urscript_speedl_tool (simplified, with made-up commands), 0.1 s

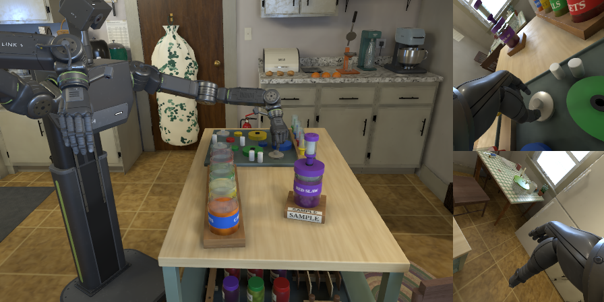R -313 262 688, 0 100 0, 32 0 -95, 81, tips 13 -10 103, 18 89 104, 3 90 105, -11 90 102, -24 88 86. L 195 534 1292, 0 100 0, -20 0 98, 22, tips 13 -15 104, 13 -64 105, 5 -37 62, -8 -34 56, -18 -33 50. Base. Camera 1447, -1 39 92, 100 2 0

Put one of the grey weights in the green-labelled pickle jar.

right: speedl(in_tool([0.000, 0.000, 0.000, 0.00, 0.00, 0.00]), a=5)
right: rq_move(0)
right: set_thumb([0.000, 0.000, 0.000])
right: set_index([0.000, 0.000, 0.000])
right: set_middle([0.000, 0.000, 0.000])
right: set_ring([0.000, 0.000, 0.000])
right: set_little([0.000, 0.000, 0.000])
left: speedl(in_tool([-0.007, -0.012, 0.024, 0.00, 0.00, 0.00]), a=5)
left: rq_move(184)
left: set_thumb([0.000, 0.000, 0.000])
left: set_index([0.000, 0.000, 0.000])
left: set_middle([0.000, 0.000, 0.000])
left: set_ring([0.000, 0.000, 0.000])
left: set_little([0.000, 0.000, 0.000])
set_base([0.000, 0.000, 0.00])
